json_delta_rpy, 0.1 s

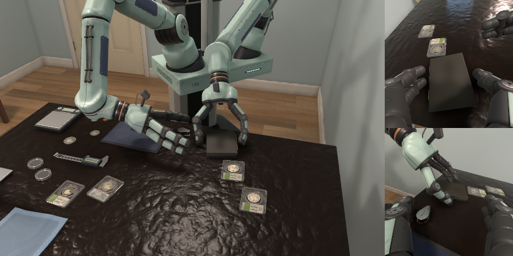R 564 -428 50, 49 80 -35, 87 -48 11, 152, tips 0 -91 177, 15 91 178, -15 91 178. L 627 -329 27, 64 -35 -68, -57 -82 -11, 107, tips 0 66 176, 15 -63 179, -15 -64 178. Camera 1291 -774 590, -74 39 -55, 47 88 -1

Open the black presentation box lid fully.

{"right": {"position": {"x": -0.1, "y": -0.1, "z": 0.0}}, "left": {"position": {"x": 0.0, "y": -0.1, "z": 0.0}, "grip": 0.66, "thumb": {"thumb_x": 0.0, "thumb_y": -7.8, "thumb_z": 0.8}, "index": {"index_x": 0.0, "index_y": 2.9, "index_z": 0.0}, "middle": {"middle_x": 0.0, "middle_y": 3.9, "middle_z": 0.6}}}
